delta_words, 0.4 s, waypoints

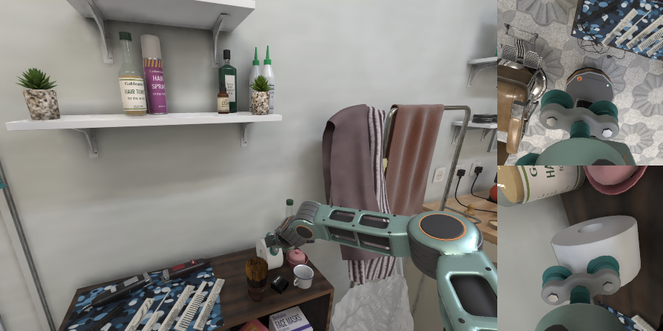R 82 492 676, -25 70 66, 23 71 -67, 0. L -404 127 298, 0 100 0, 94 0 34, 40. Camera 1497, 0 29 96, 100 0 0

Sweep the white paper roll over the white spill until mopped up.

R left 13 down 1 away 34 tipaway 1 L left 1 down 1 away 2 tipaway 0
